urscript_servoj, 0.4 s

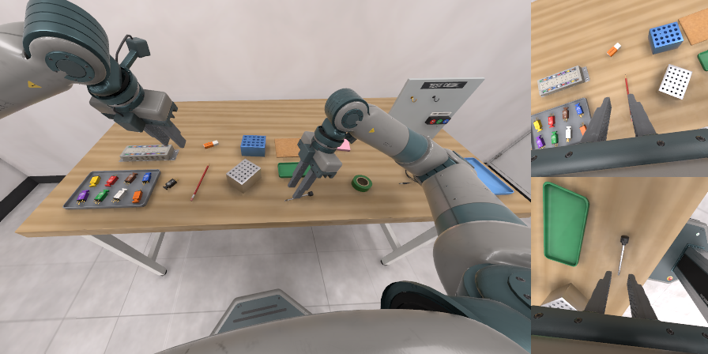R joints 60 46 -48 134 -87 100 -13, 435 -163 56, -3 31 -95, -100 -9 0, 32. L joints 95 41 -69 128 -97 101 66, 550 159 197, 42 -7 -91, -31 -95 -7, 34. Torso joints 570. Camera 131 -14 492, 64 -12 -76, -18 -98 0
servoj([1.0517, 0.7992, -0.8387, 2.3357, -1.5239, 1.7537, -0.2330]) # right
rq_move(192) # right
servoj([1.6638, 0.7158, -1.2065, 2.2366, -1.6860, 1.7635, 1.1458]) # left
rq_move(187) # left
set_torso([0.570])

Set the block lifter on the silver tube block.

servoj([1.0387, 0.8019, -0.8429, 2.3399, -1.5376, 1.7476, -0.2372]) # right
servoj([1.6645, 0.7158, -1.2063, 2.2386, -1.6845, 1.7650, 1.1477]) # left
